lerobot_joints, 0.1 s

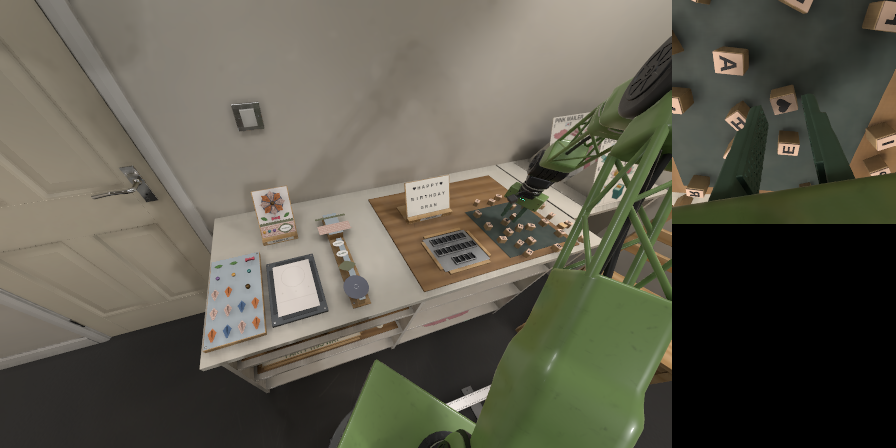R joints 2 45 94 0 41 19, 917 -23 45, 0 0 -100, 36 93 0, 33. Torso joints 565. Base. Camera 8 236 687, 59 36 -73, 52 -85 0
{"j1.pos": 1.6, "j2.pos": 44.8, "j3.pos": 94.0, "j4.pos": 0.1, "j5.pos": 41.0, "j6.pos": 19.4, "grip.pos": 32, "t1.pos": 565.3, "forward.pos": 0.0, "left.pos": 0.0, "turn_left.pos": 0.0}

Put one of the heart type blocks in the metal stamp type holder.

{"j1.pos": 1.6, "j2.pos": 45.8, "j3.pos": 94.5, "j4.pos": 0.1, "j5.pos": 39.6, "j6.pos": 19.4, "grip.pos": 32, "t1.pos": 565.3, "forward.pos": -0.1, "left.pos": 0.1, "turn_left.pos": 0.0}
